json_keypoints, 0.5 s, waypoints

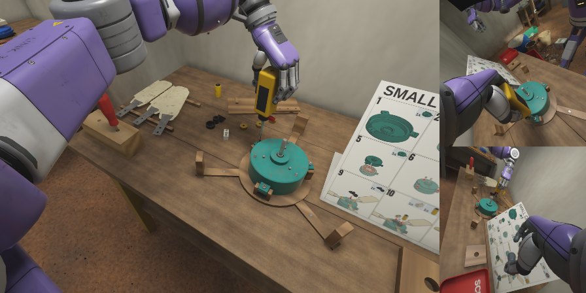R 462 -332 322, 0 0 -100, 61 79 0, 16, tips 17 25 106, 17 69 108, 6 44 74, -10 40 66. L 577 174 218, -2 0 -100, 23 97 -1, 36, tips 16 -20 125, 21 -71 126, 4 -71 125, -12 -66 122. Base. Head 32 47. Camera 161 43 491, 58 36 -73, 53 -85 0
{"right": {"points": [462.0, -331.7, 441.5, 451.6, -345.8, 321.5, 473.4, -317.4, 321.6], "thumb": [16.7, 25.3, 106.2], "index": [17.3, 68.7, 107.9], "middle": [6.3, 43.5, 74.0], "ring": [-9.9, 40.5, 66.0]}, "left": {"points": [580.0, 173.6, 338.4, 583.7, 200.9, 218.3, 570.7, 146.2, 218.6], "thumb": [15.6, -19.7, 124.6], "index": [20.6, -71.0, 125.8], "middle": [4.4, -71.0, 125.3], "ring": [-12.2, -66.3, 121.8]}, "base": [0.0, 0.0, 0.000], "head": [0.564, 0.819]}

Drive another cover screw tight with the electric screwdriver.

{"right": {"points": [462.4, -332.0, 441.6, 451.8, -346.1, 321.6, 473.8, -317.5, 321.7], "thumb": [16.6, 25.3, 106.1], "index": [17.3, 68.6, 107.9], "middle": [6.3, 43.1, 73.6], "ring": [-9.9, 40.5, 66.1]}, "left": {"points": [579.0, 171.3, 336.5, 587.5, 190.0, 216.5, 564.4, 156.0, 216.6], "thumb": [15.9, -48.7, 116.0], "index": [20.6, -54.0, 120.8], "middle": [4.6, -63.0, 122.8], "ring": [-11.2, -63.0, 121.1]}, "base": [0.2, 0.1, 0.000]}
